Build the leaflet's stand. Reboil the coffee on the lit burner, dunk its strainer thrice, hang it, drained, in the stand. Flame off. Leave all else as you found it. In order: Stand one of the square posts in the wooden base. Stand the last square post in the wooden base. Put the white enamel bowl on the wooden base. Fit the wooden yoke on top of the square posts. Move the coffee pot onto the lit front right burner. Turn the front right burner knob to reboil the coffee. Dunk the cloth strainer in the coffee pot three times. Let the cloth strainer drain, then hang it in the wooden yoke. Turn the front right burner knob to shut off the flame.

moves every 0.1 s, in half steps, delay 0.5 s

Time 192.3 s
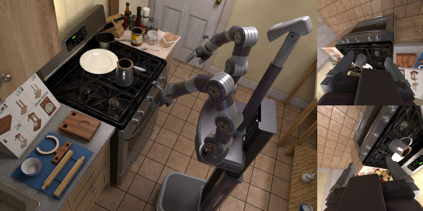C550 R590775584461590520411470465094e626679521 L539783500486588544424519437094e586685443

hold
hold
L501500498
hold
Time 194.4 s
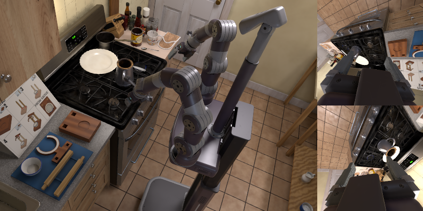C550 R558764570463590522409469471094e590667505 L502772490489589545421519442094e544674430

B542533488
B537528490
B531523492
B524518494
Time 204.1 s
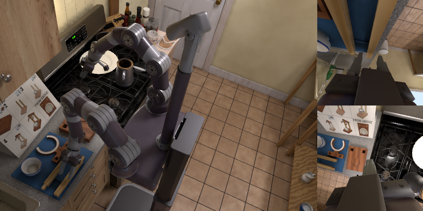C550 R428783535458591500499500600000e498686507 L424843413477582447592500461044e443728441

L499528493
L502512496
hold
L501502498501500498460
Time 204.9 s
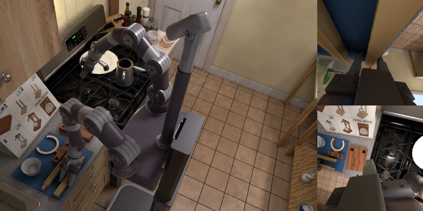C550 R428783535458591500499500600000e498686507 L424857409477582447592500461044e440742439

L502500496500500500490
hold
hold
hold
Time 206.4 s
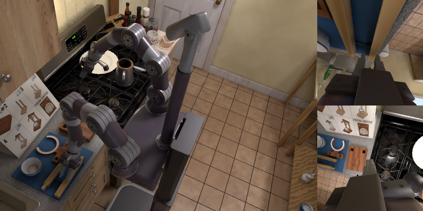C550 R428783535458591500499500600000e498686507 L422844414472583452593511465021e445726439

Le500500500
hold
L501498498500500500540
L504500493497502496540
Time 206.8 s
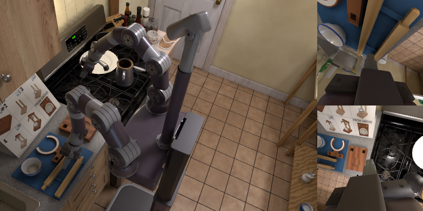C550 R428784535458591500499500600000e498686507 L421840423466585459594527478000e448723441

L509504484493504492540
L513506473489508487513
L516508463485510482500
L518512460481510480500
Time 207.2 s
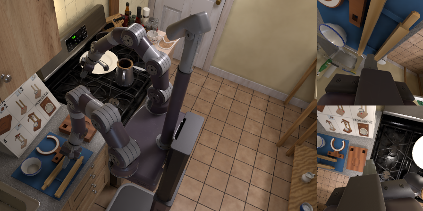C550 R428783535458591500499500600000e498686507 L421840423466585459594527479000e448723441

L518512460481510480500
L513520464486510483500
L506532469491506488500
L502542476
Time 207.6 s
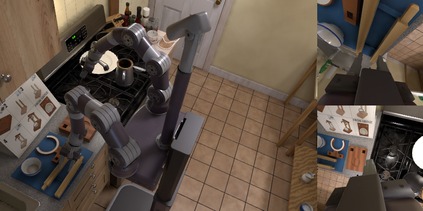C550 R428783535458591500499500600000e498686507 L422841421470585456595521475044e446724441

L498546483
L499544486
L499538490
L500524496500502500500
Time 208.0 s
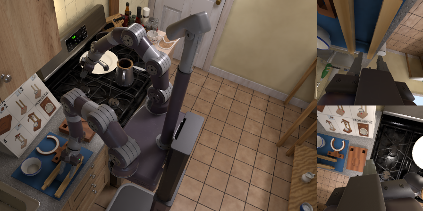C550 R428783535458591500499500600000e498686507 L425844413478583448594504466044e442728440

L502510496
L501506498500500500460
L501504498501500498460
L502504496501500498460
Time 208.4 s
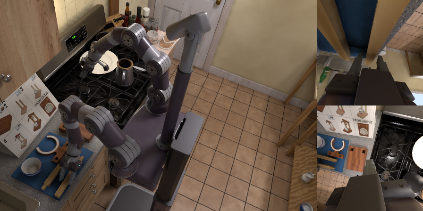C550 R428783535458591500499500600000e498686507 L424855408480582446594500466044e439740439

L502504496501500498490
L503504495501500498490
L503504495500500500490
hold
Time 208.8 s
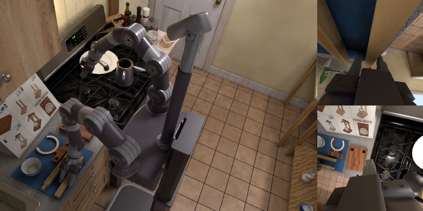C550 R429783535458591500499500600000e498686507 L424856408479581446594501465042e439741439

hold
hold
hold
L502480496
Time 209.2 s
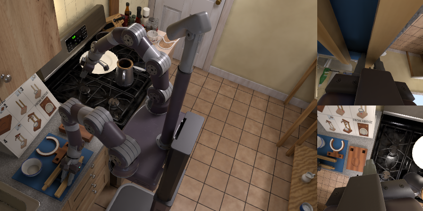C550 R428783535458591500499500600000e498687507 L424857409479582447594501465027e439741439

L500456500501498503500
L496434516509494509500
L495430534514490517500
L494444549517486523500
L492466555519482524500
L489478558521482523500
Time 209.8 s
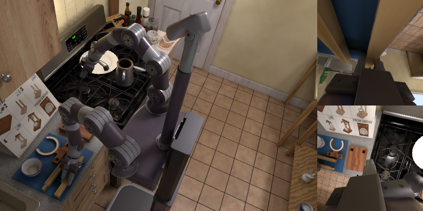C550 R428784535458591500499500600000e498687507 L424854408479582447594501465027e439740439

L487482557524482522500
L490482556525480521500
L491480554526480519500
L492480555526480519500
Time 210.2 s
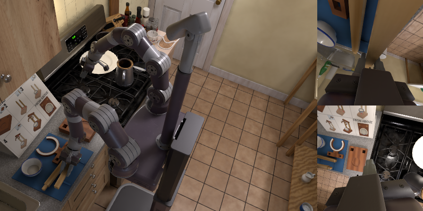C550 R428783535458591500499500600000e498686507 L423842416472584453595517473027e444726439

L491480554527480517500
L492480552528478515500
L491480554528478515500
L491480554529478514500
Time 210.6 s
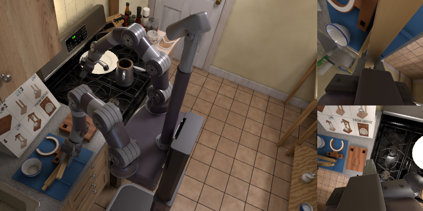C550 R428783535458591500499500600000e498686507 L420838429464586463593535492027e450722442

L493482551528478511500
L494480552528478511500
L492480552528478511500e514492503
L492480552529478509500e510492503
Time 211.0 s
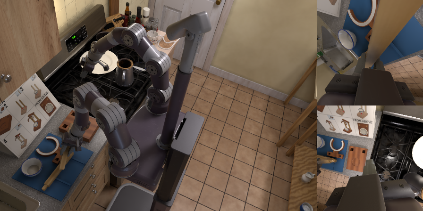C550 R428783535458591500499500600000e498686507 L418834440458587474588546514027e455718442

L492480552530478507500
L493480551530478507500
L495480550530478507500
L494480552531478506500
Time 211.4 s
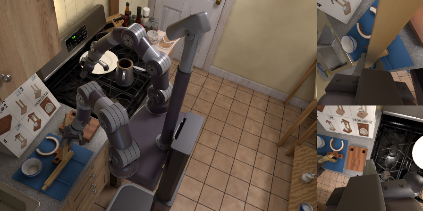C550 R428783535458591500499500600000e498686507 L416830453453587486578548541027e460716443

L493480551530478503500
L493480551530478503500
L493480551531478501500
L494480552531478501500
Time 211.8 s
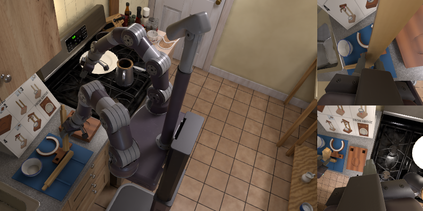C550 R428783535458591500499500600000e498687507 L414826463450587496568542560027e462715443

L493482553530478500500
L491490566532480499500
L490500581534482500500
L489512594534484500500
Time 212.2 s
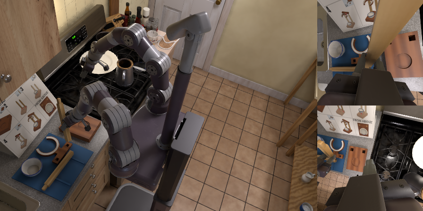C550 R428783535458591500499500600000e498687507 L412823475448585506555529578027e465715442

L487520602535486499500
L487524602535490499500
L487524593532490499500
L492526569523494499500
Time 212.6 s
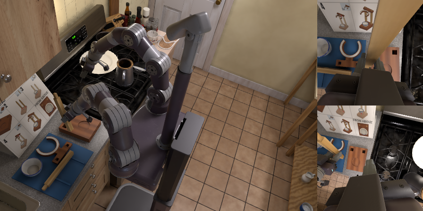C550 R428783535458591500499500600000e498687507 L410820488446582517542509590027e466718443

L498524538513496501500
L499514513
hold
hold
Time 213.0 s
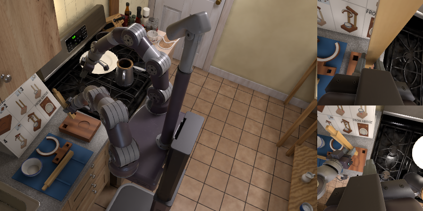C550 R428784535458591500499500600000e498687507 L407826512444577532531484594027e466734451

hold
hold
hold
L498504499503500499500
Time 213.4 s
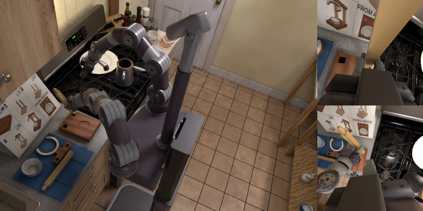C550 R428783535458591500499500600000e498686507 L406829518443575535529478593027e466741453

L495510502e491510504
L496510500
L499508497
L500506496
L498506495
L495502493
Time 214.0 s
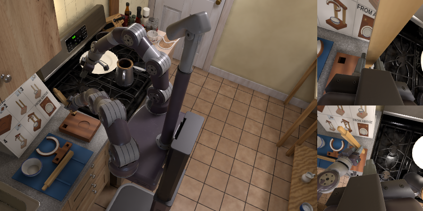C550 R428783535458591500499500600000e498686507 L406831518444575536529477593027e465742453

L492500493499500502500
L499498497496500511500
L510498499490500522500
L520498502488500530500
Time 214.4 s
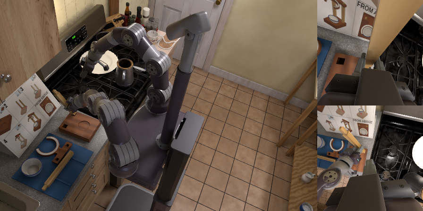C550 R428783535458591500499500600000e498686507 L405833518444574536529477593027e465744453

L525498505489502533500
L526504503488502530500
L521508503491500525500
L515514501494500515500
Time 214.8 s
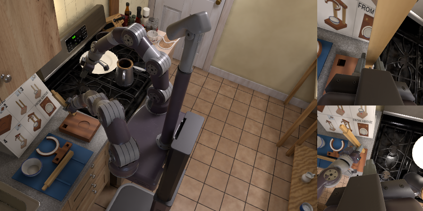C550 R428784535458591500499500600000e498686507 L404833518440572534530480593027e467746454

L509514500
hold
L502512496
hold
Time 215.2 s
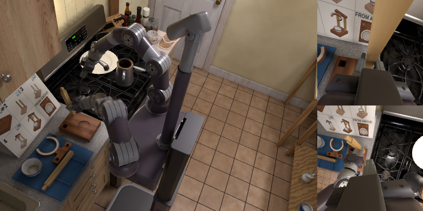C550 R429783535458591500499500600000e498686507 L408832519426561530533494594027e473752455

hold
L501518498
L501524498500500496500
L502530496
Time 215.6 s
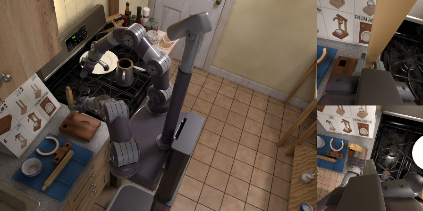C550 R428783535458591500499500600000e498687507 L410833520422556528533499594027e475755456

L500534496501500494500
L500536496
L500534496
L498532495500502496500
L498530495
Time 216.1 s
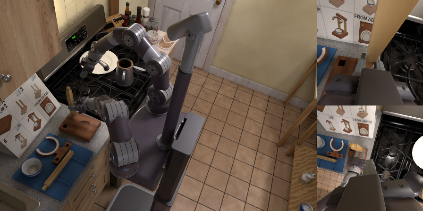C550 R429783535458591500499500600000e498687507 L410834520422556528533499594027e475756456

L498532492499500493500
L497528494
L497524494498500495500
L495524493498500495500
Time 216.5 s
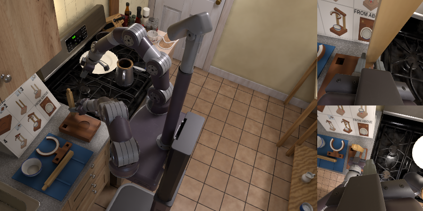C550 R429783535458591500499500600000e498687507 L410838520422556528533497595027e475760456

hold
hold
L493512492500500491500
L490504490503500486517
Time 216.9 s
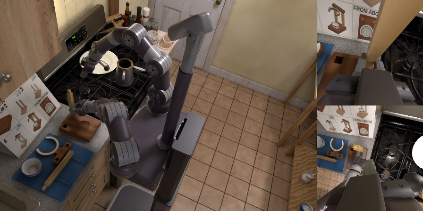C550 R429783535458591500499500600000e498687507 L410840520423557529533496594027e475762456

L490500490
hold
hold
L509494496
L525486491
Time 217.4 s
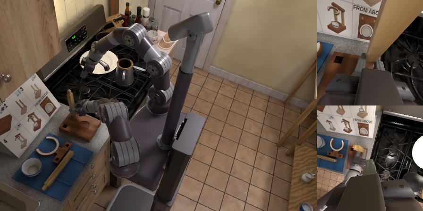C550 R429783535458591500499500600000e498687507 L410840520424558530533495594027e474761456

L542478482498500499500
Re497504501 L560472465491502495500e526438494
L568472446482500490500
L546480434481488485500
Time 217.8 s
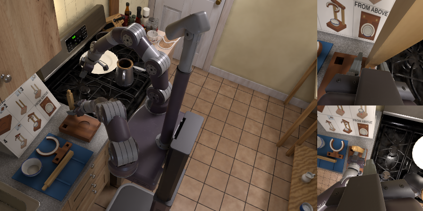C550 R428784535458591500499500600000e498686507 L409841519427562530533493594044e473759455

L515494426481476480500
L497502427483472477500
L495504431486470476500
L496502432487470474500
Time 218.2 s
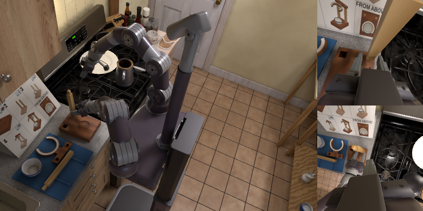C550 R428784535458591500499500600000e498687507 L419836515429564528534496594044e479747453

L500500434488472475493
L502500435492472473500
L501500436493472471500
L501500441496472470500
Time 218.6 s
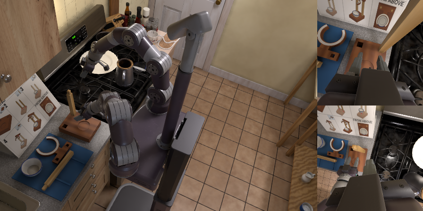C550 R428783535458591500499500600000e498687507 L422835500436576509519504598044e476738454

L501502444499472470500
L502500446500472470500
L503500449502474471500
L504498452505474471500
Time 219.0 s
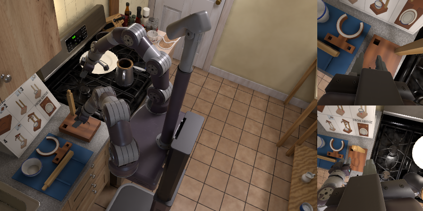C550 R428783535458591500499500600000e498687507 L422836489449586494502508600037e471732454

L504498452509474471500
L503498454511474472500
L504500456510474474500
L504498459512474475500
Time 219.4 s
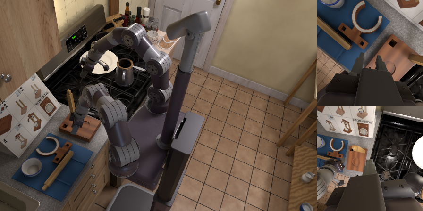C550 R428783535458591500499500600000e498687507 L422836477471594485485511598037e463727451

L503498461514474475500
L501498462515472476500
L499502461515472476500
L496506457516472479500
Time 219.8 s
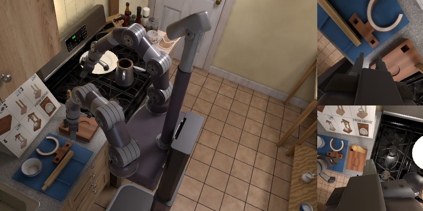C550 R428783535458591500499500600000e498687507 L423836467497599488467510594037e452723444

L493510455517470482500
L490510456516468484500
L490512456518468485500
L489512457518468487500
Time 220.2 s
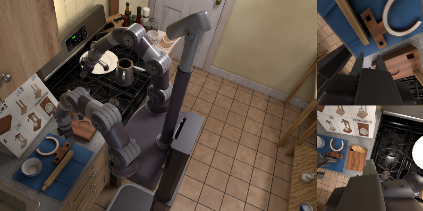C550 R428783535458591500499500600000e498687507 L423836460513599498453508588037e447723437

L489512457518468487500
L486512458519468490500
L486512458518468492500
L487510461517470494500
